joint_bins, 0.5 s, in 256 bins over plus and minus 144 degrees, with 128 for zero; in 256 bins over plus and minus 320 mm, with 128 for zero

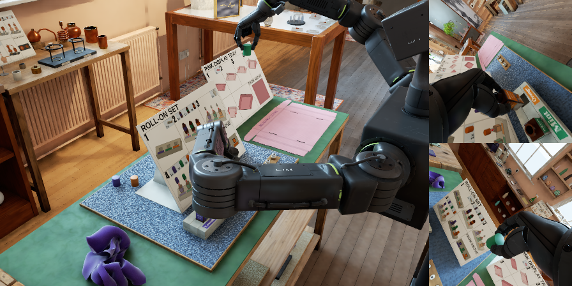R joints 126 34 -99 73 108 -73 11, 595 -141 1302, 0 0 -100, 87 50 0, 19, tips 13 23 105, 19 55 105, 6 54 105, -9 36 47, -18 35 42. L joints 95 49 -104 106 107 -45 -41, 495 104 998, 13 1 -99, -6 100 1, 14, tips 13 -20 104, 12 -55 106, 5 -37 53, -8 -36 47, -18 -35 43. Torso joints 758. Base. Camera -43 885 1678, 51 -68 -52, -80 -60 0

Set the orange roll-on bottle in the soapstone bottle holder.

128 128 128 128 128 128 128 11 128 128 128 128 128 128 128 128 128 128 128 128 128 128 128 126 127 127 127 127 130 128 0 128 128 128 128 128 128 128 128 128 128 128 128 128 128 128 129 128 128 128
